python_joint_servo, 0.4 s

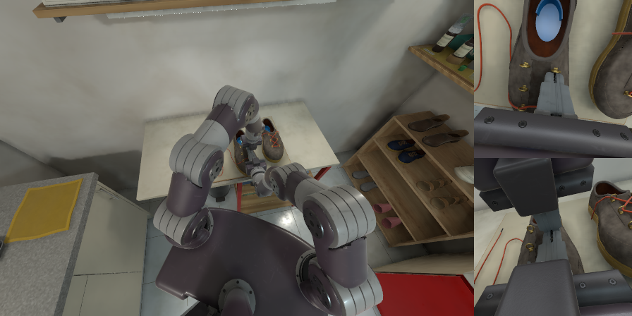R joints -39 44 74 50 8 -67 -1, 498 130 1009, 83 52 -20, 53 -85 -1, 3. L joints -9 41 29 82 -26 20 -115, 526 148 1010, 20 12 -97, 53 -84 1, 2. Torso joints 882. Base. Camera 8 25 1744, 50 18 -84, 34 -94 0
right.servo_j([-0.681, 0.776, 1.295, 0.868, 0.132, -1.173, -0.016])
right.gripper.move(0.003)
left.servo_j([-0.161, 0.708, 0.507, 1.424, -0.446, 0.354, -2.007])
left.gripper.move(0.002)
torso.move(0.882)
base.move(0.000, 0.000, 0.000)

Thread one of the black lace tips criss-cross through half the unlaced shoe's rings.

right.servo_j([-0.682, 0.775, 1.295, 0.868, 0.132, -1.171, -0.016])
right.gripper.move(0.016)
left.gripper.move(0.000)
